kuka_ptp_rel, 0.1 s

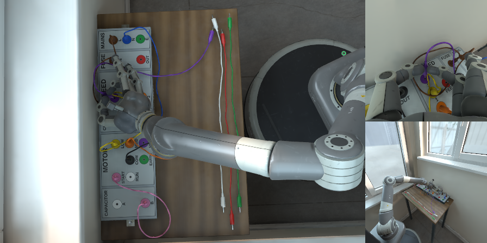R joints -33 44 -61 96 -24 26 143, 725 -295 80, 38 -73 -56, -82 -55 15, 4, tips 0 -16 159, 30 100 174, 0 11 160, -30 95 176. Torso joints 506. Base. Camera 614 12 1373, -4 -11 -99, -90 43 -1

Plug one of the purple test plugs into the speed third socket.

GRIP(0.0)
